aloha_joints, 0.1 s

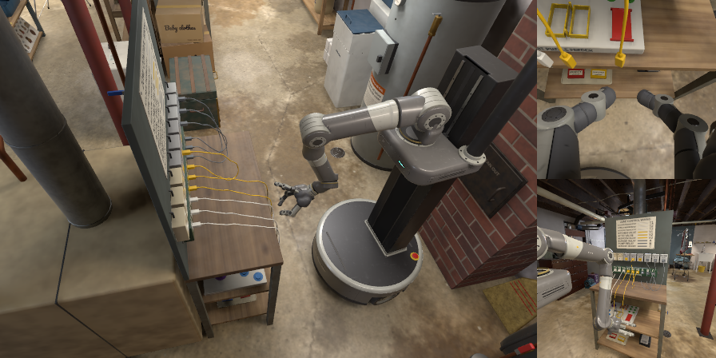R joints 13 96 -9 108 18 -83 119, 483 -172 556, 69 -17 -70, -17 -98 6, 27, tips 0 -26 176, 30 125 157, 0 24 178, -30 124 157. Torso joints 815. Base. Camera 893 679 1919, -23 -59 -77, -95 32 3
[0.231, 1.682, -0.164, 1.888, 0.314, -1.457, 2.075, 0.18, 0.000, -0.026, 0.176, 0.030, 0.125, 0.157, 0.000, 0.024, 0.178, -0.030, 0.124, 0.157, 0.815, 0.000, 0.000, 0.000]

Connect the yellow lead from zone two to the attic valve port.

[0.228, 1.679, -0.154, 1.885, 0.334, -1.445, 2.070, 0.18, 0.000, -0.027, 0.176, 0.030, 0.126, 0.157, 0.000, 0.024, 0.178, -0.030, 0.124, 0.157, 0.815, 0.000, 0.000, 0.000]
